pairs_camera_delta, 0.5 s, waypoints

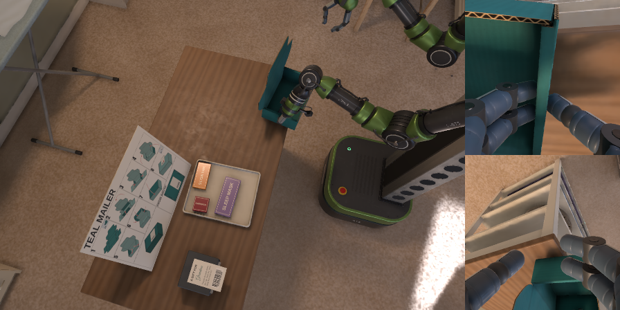R 406 -543 1316, -32 52 80, 77 63 -10, 31, tips 0 -25 145, 12 24 147, -12 24 146. L 197 -158 1277, -17 21 96, -44 86 -26, 5, tips 0 11 145, 12 -11 146, -12 -11 147. Base. Camera 1197, -1 -37 -93

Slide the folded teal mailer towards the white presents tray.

R: position x=+0 y=+0 z=+0 thumb thumb_x=+0 thumb_y=+0 thumb_z=+0 index index_x=+0 index_y=+0 index_z=+0 middle middle_x=+0 middle_y=+0 middle_z=+0 | L: position x=-22 y=+14 z=-5 rotation rx=+0.0 ry=+0.4 rz=+0.7 grip=-5 thumb thumb_x=+0 thumb_y=-11 thumb_z=-5 index index_x=+0 index_y=+8 index_z=-3 middle middle_x=+0 middle_y=+11 middle_z=-4 | base forward=+0 left=+0 turn_left=+0.0
